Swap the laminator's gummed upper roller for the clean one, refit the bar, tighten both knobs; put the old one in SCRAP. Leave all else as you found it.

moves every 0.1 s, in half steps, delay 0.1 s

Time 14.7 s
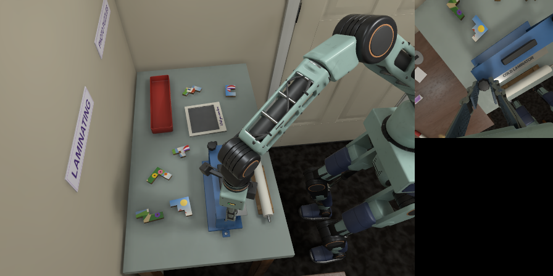C555 R514702331500600500516500599028e579596379

R500498504500394500500
R500496504500404500500
R500496504500440500500
hold
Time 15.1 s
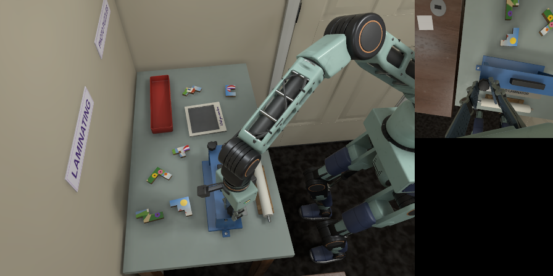C555 R514702331500600500446500584028e576599384

hold
hold
R500498504500504500513
R500500504500512500500
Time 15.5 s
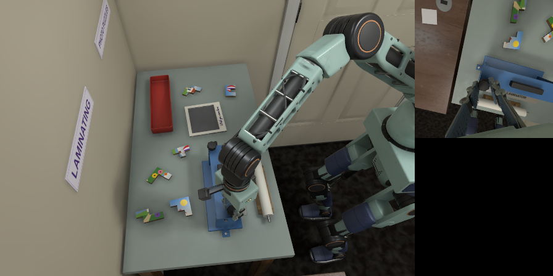C555 R514702331500600500443500582028e576599385

R501500502500550500500
R501502497500590500500
R501500497500608500500
R502500499498608501500
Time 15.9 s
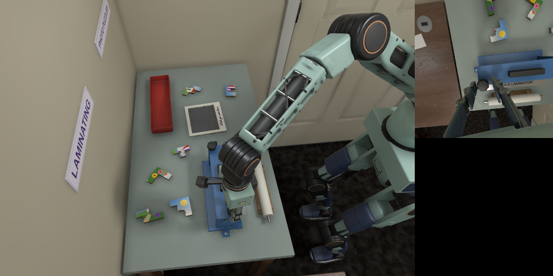C555 R514702331500600500487500599041e577598383

R500500500498608501500
R500500500499610498500
R500500500499608498500
R500500500500610500500
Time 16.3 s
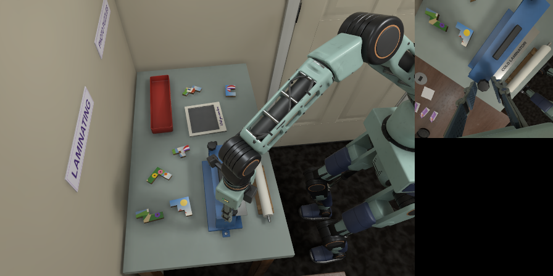C555 R514702332500600500564500577041e580595377

R502500499500608500500
R500498500500610500500
R500500500499612498500
R499500498497610499500
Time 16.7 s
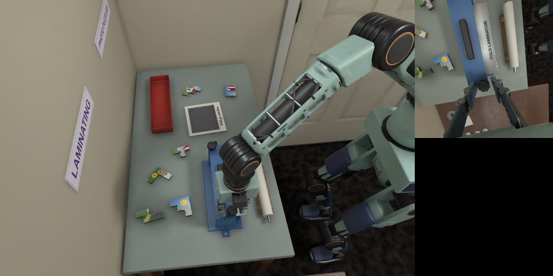C555 R514702332500600500600500504041e583592371

R499500498500610500500
R500498500500608500500
R500500500500608500500
R500500500499610498500
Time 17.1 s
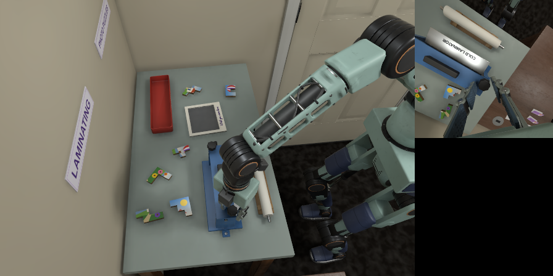C555 R514702332500600500570500428041e585591365

R502500499499608498500
R500500500499610498500
R500500500500610500500
R500500500500612500500
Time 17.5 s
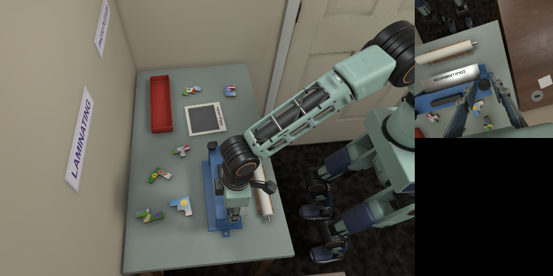C555 R514702332500600500494500400041e588591359

R502500499499610498500
R500500500499608498500
R500502500500608500500
R500500500500608500500
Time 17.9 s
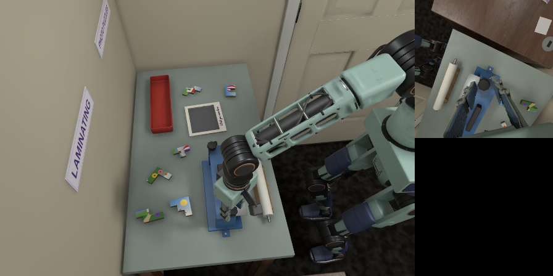C555 R514702332500600500422500438041e590591353

R500500500499608498500
R500500500499610498500
R499500498499612498500
R502500499500610500500
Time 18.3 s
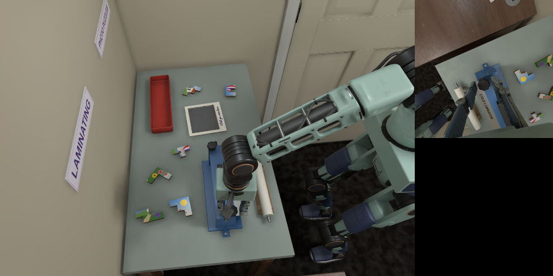C555 R514702332500600500401500517041e592592347

R500502500500608500500
R500500500499610498500
R500500500499608498500
R500500500501602497475
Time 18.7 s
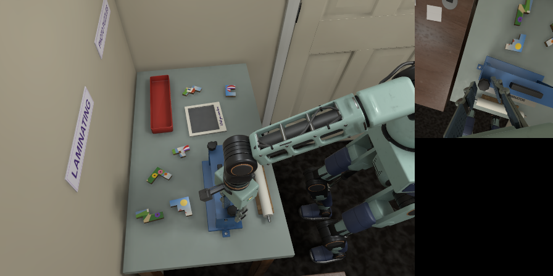C555 R514702331500600500446500584041e594594341

R500500500501562497500
R498500501500512500500
R500500500501454502500
R502500499501410502500
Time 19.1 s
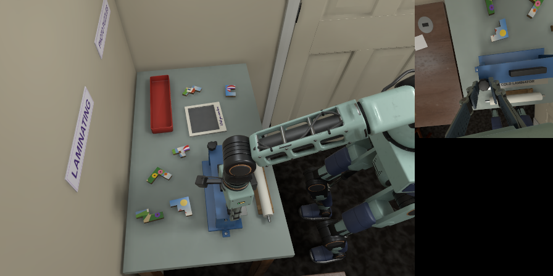C555 R514702331500600500474500597028e595596338

R500500500501392502500
R500500500501390502500
R500500500501390502500
R500500500501390502500
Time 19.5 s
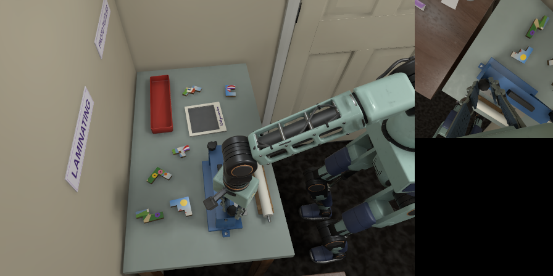C555 R514702331500600500412500548027e593594343

R500500500501392502500
R500500500499392503500
R500500500499390503500
R500500500499390503500
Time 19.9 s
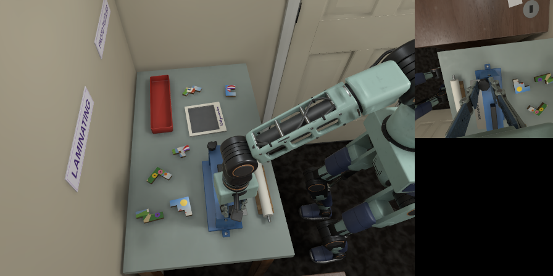C555 R514702331501600500405501467027e591592349

R500500500499390503500
R500500500499390503500
R500500500499390503500
R500500500499392503500
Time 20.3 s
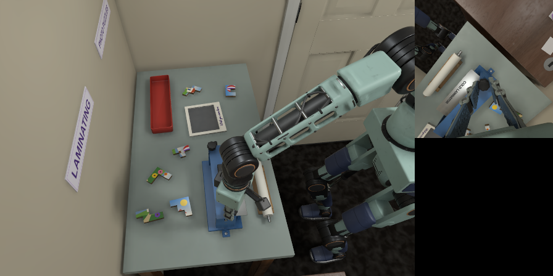C555 R514702331501600501461501408027e589591355

R500500500499392503500
R500500500499390503500
R500500500500388500500
R500500500500390500500
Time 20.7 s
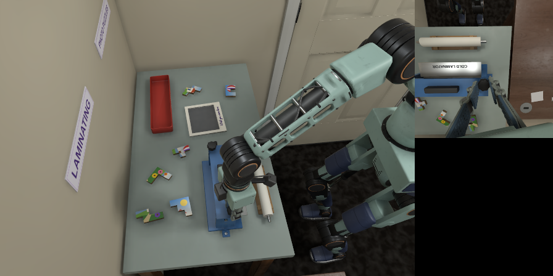C555 R514702331500600500543500409027e587591361

R500500500500392500500
R500500500500390500500
R500500500501392502500
R500500500501392502500
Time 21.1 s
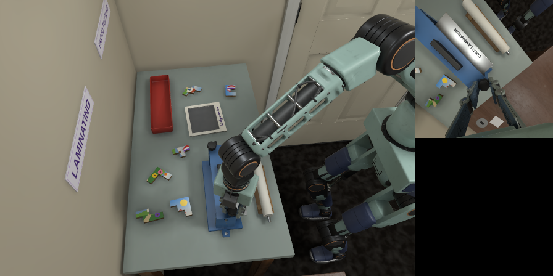C555 R514702331500600500596500470027e584592368

R500500500501390502500
R500500500501390502500
R500500500501392502500
R500500500501392502500
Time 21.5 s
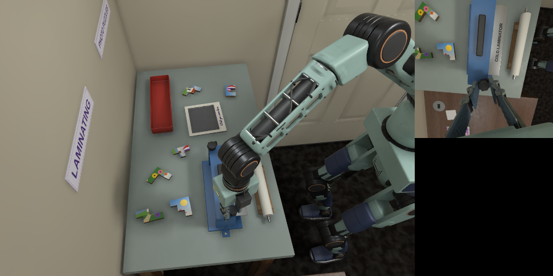C555 R514702331501600500586499551027e581593373

R500498500501388502500
R500498500499390503500
R500498500498390501500
R500496500500390500500
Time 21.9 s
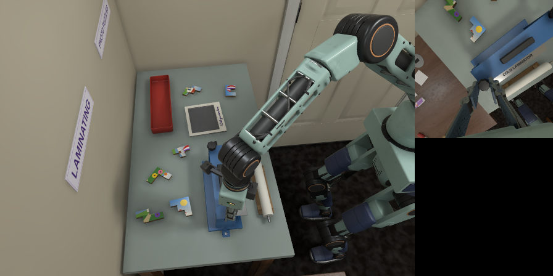C555 R514702331500600500520499598027e579596379

R500496500500392500500
R498496501500396500500
R498496501500434500500
hold
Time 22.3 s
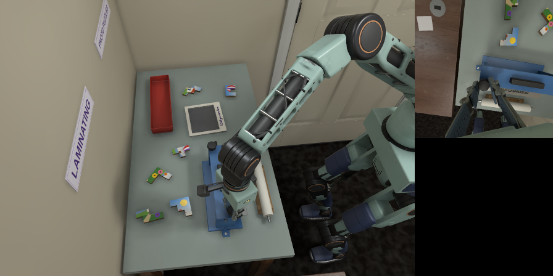C555 R514702331500600500446500584027e576599384

hold
hold
R498498501500502500513
R498500501500512500500
R500500500498550501500
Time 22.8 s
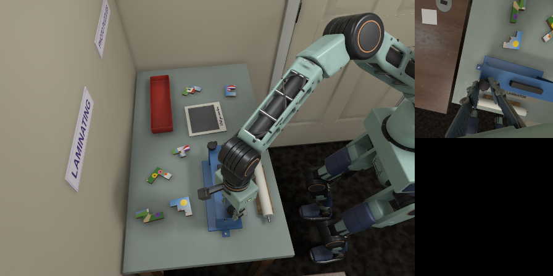C555 R514702331500600500443500582029e576600385

R502502499500590500500
R502500499500608500500
R500500500500610500500
R501500502500608500500
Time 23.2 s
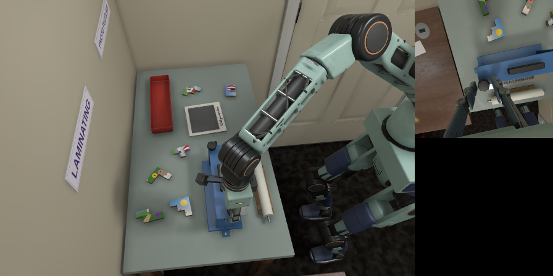C555 R514702331500600500497500600041e578597381

R500500500500610500500
R502500499497610499500
R500500500497608499500
R500500500500608500500
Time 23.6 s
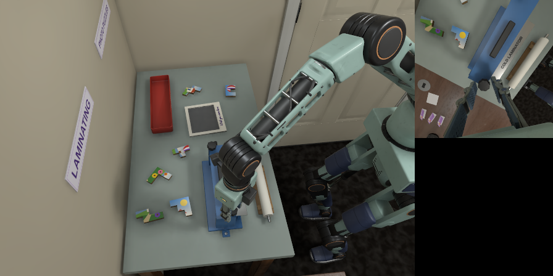C555 R514702331500600500572500569041e581594376

R499498498500608500500
R502500499499610498500
R500500500499610498500
R500500500500608500500
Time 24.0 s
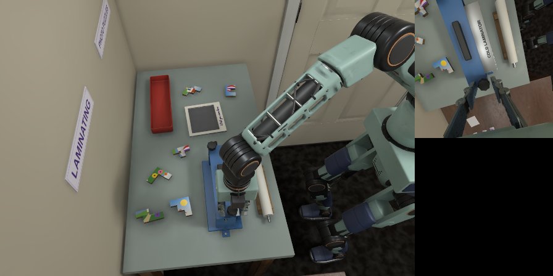C555 R514702331500600500600500493041e583592370

R500500500500606500500
R500500500499610498500
R500500500499612498500
R500500500500608500500
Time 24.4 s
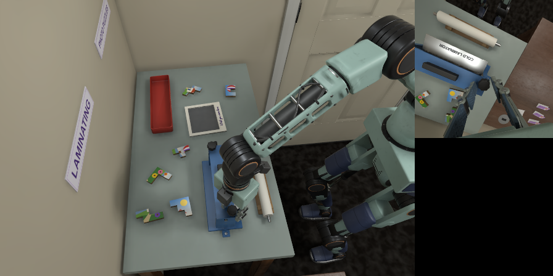C555 R514702331500600500562500421041e586591364

R500500500500608500500
R500500500499610498500
R500500500499608498500
R500500500499608498500
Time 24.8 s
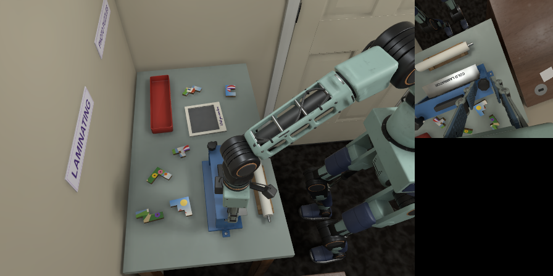C555 R514702331500600500483500401041e588591358

R502500499500608500500
R500502500500608500500
R500500500499610498500
R500500500499610498500
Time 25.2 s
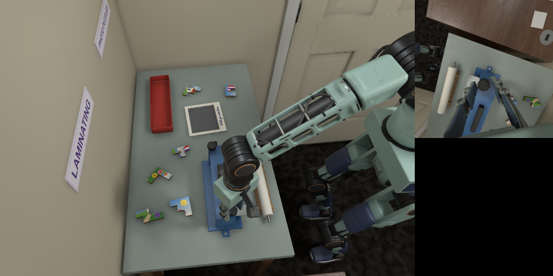C555 R514702331500600500416500446041e591591351

R500500500500610500500
R502500499500608500500
R500500500499608498500
R501502502499610498500
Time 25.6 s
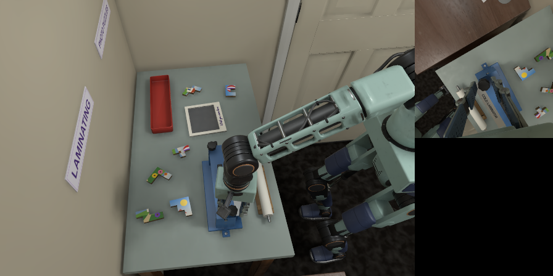C555 R514702331500600500404500526041e593593345

R501502502499610498500
R500500500499608498500
R500500500501602497476
R500500500502560499500
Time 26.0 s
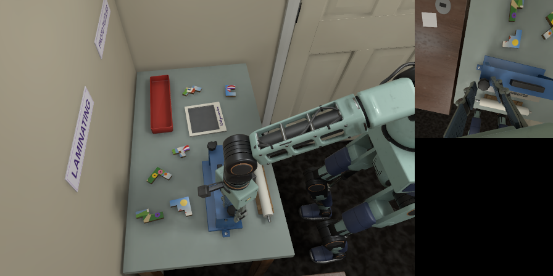C555 R514702332500600499455501589041e594595340

R499500498501510502500
R500500500500454500500
R500500500500412500500
R500500500501392502500
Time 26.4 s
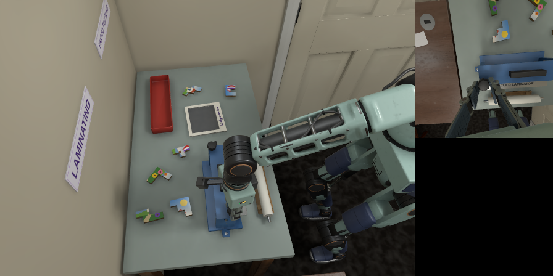C555 R514702332500600500466500594028e595596339

R500500500501390502500
R500500500499388503500
R500500500499388503500
R500500500499390503500
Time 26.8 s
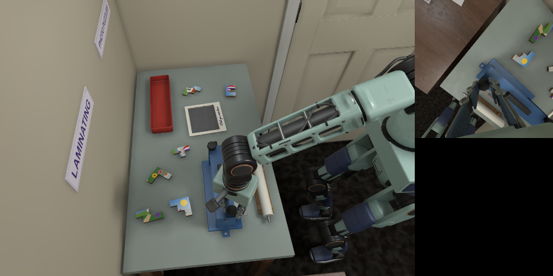C555 R514702332501600500408501539028e593593345

R500500500499392503500
R500498500499392503500
R502498499499388503500
R502498499499392503500
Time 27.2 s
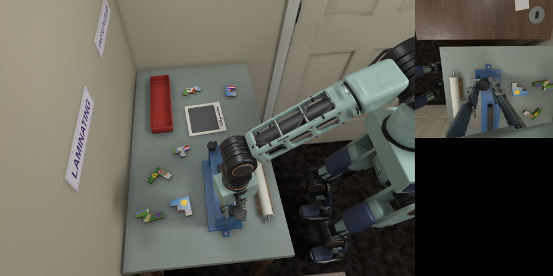C555 R514702331501600500410501457028e590592351

R500498500499390503500
R500498500499390503500
R500498500499390503500
R500498500498390501500
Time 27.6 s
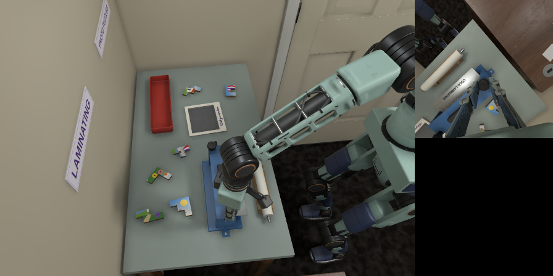C555 R514702331500600501471501404028e588591357

R500498500498390501500
R500498500500390500500
R500498500500390500500
R500498500500390500500
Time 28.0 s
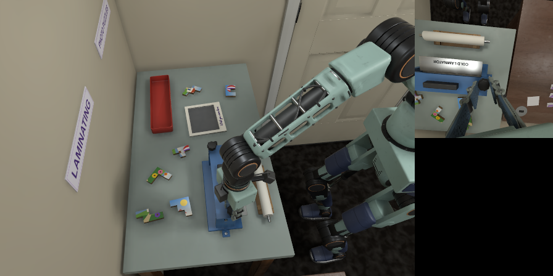C555 R514702331500600500551500414028e586591363

R500498500500390500500
R500498500500390500500
R500498500501390502500
R500498500501390502500
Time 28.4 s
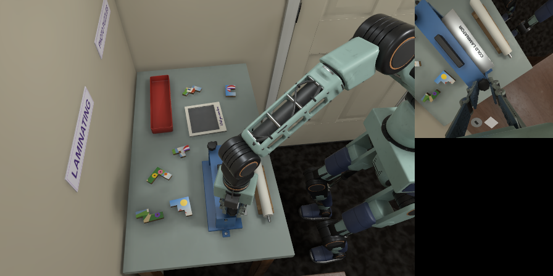C555 R514702331500600500598500480028e583592369

R498498501501392502500
R498498501501390502500
R498498501501392502500
R498498501501392502500
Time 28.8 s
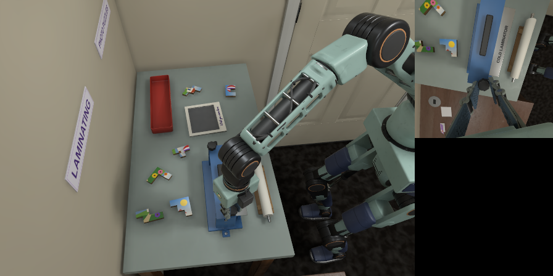C555 R514702331500600500580499560028e581594375

R498496501500390500500
R498496501500390500500
R498496501501390502500
R498494501501388502500
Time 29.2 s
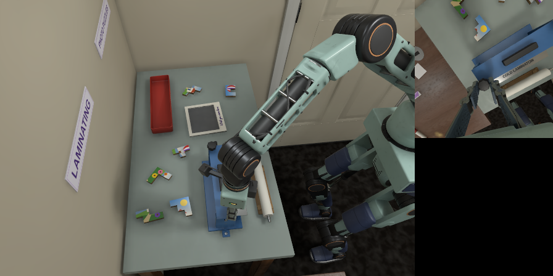C555 R514702331501600500510500599028e578597380

R498494501501400502500
R498494501501438502500
R498494501500478500500
hold
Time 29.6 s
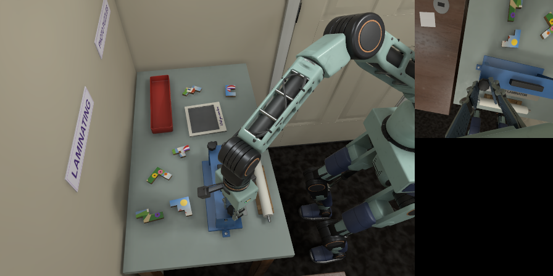C555 R514702331501600500445500583028e576599385

hold
R498496501501502502513
R498500501501512502500
R498500501498550501500
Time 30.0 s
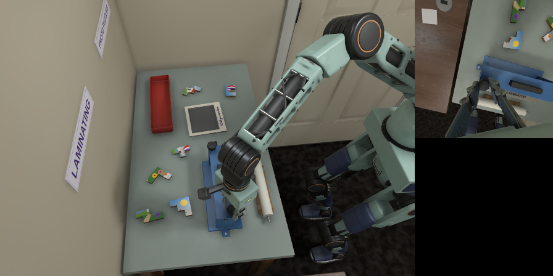C555 R514702331500600500443500582028e576599385

R502502499497590499500
R502500499500608500500
R502500499500612500500
R502500499500610500500
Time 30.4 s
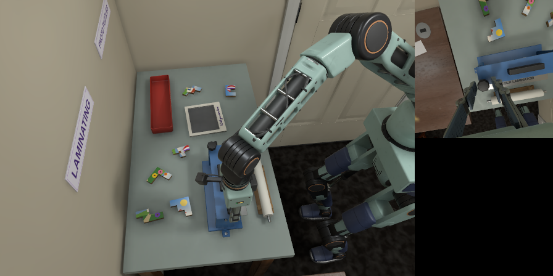C555 R514702331500600500496500600041e578597381

R500500500499608498500
R500500500499610498500
R500500500500612500500
R502500499500610500500
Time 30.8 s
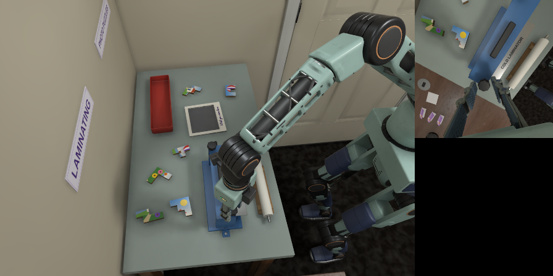C555 R514702331500600500572500570041e581594376

R502500499500608500500
R500500500499610498500
R500500500499612498500
R500500500500610500500
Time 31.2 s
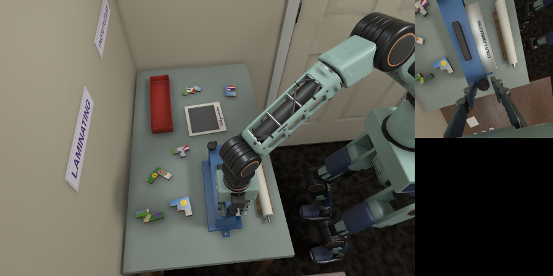C555 R514702331500600500600500494041e583592370

R500500500500608500500
R500498500500610500500
R500500500500608500500
R500500500499610498500
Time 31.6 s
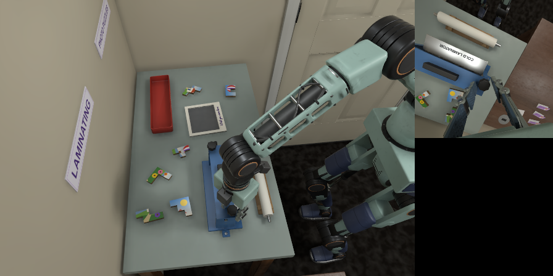C555 R514701331500600500562500422041e586591363

R500500500499610498500
R500500500500608500500
R502502499500610500500
R500500500500610500500
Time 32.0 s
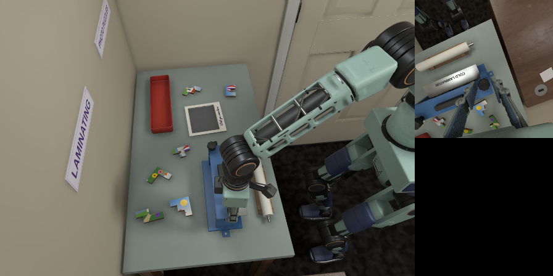C555 R514701331500600500483500401041e588591357

R500500500499610498500
R500500500499608498500
R500500500500608500500
R500500500500610500500
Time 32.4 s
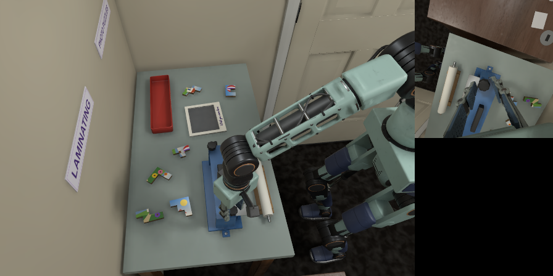C555 R514701331501600500416500446041e590591352

R500500500500610500500
R500500500499612498500
R502500499499608498500
R500502500500608500500
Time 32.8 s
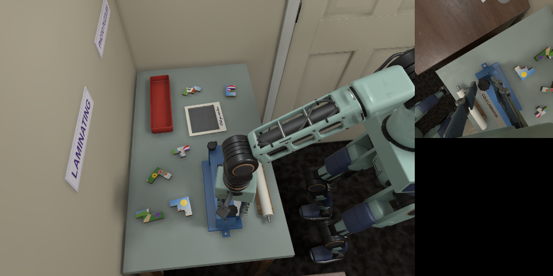C555 R514701331500600500404500527041e593593346

R500502500500610500500
R500500500499608498500
R500500500499602498475
R500500500500560500500
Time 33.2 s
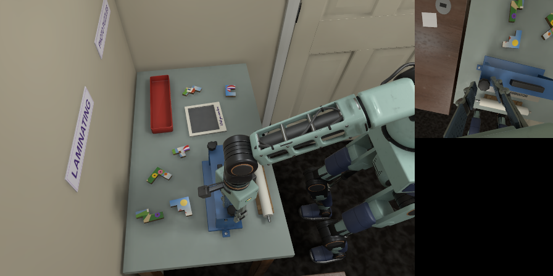C555 R514701331500600500455500589041e595595340

R500500500500510500500
R500500500500454500500
R500500500501412502500
R500500500501394502500
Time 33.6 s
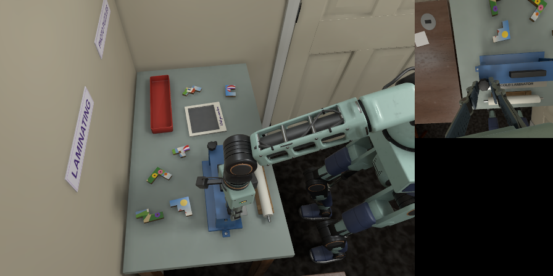C555 R514701332500600500465500594028e595595339

R500500500501390502500
R500500500501388502500
R500500500501390502500
R500500500501390502500
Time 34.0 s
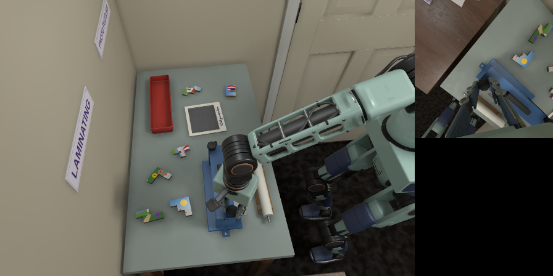C555 R514701332500600500408501539028e593593345

R500500500501388502500
R500500500499390503500
R500500500499392503500
R502498499499390503500
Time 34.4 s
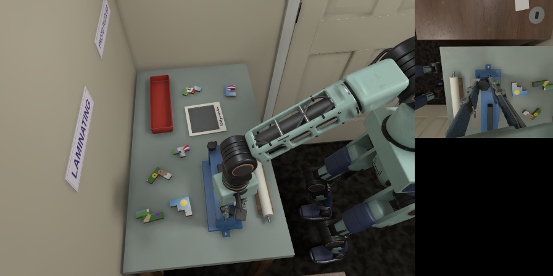C555 R514701331501600500409501458028e590592351

R502498499499390503500
R500498500499392503500
R500498500499390503500
R500498500498390501500
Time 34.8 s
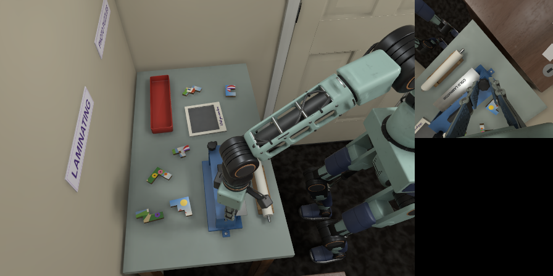C555 R514702331500600501471501404028e588591357

R500498500498390501500
R500498500498392501500
R500498500500392500500
R500498500500390500500
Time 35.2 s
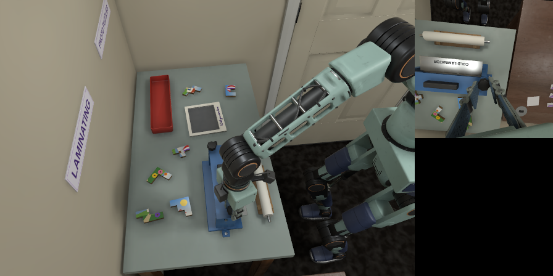C555 R514702331500600501551500414028e586591363

R500498500500392500500
R500498500500392500500
R500498500500388500500
R500500500501390502500
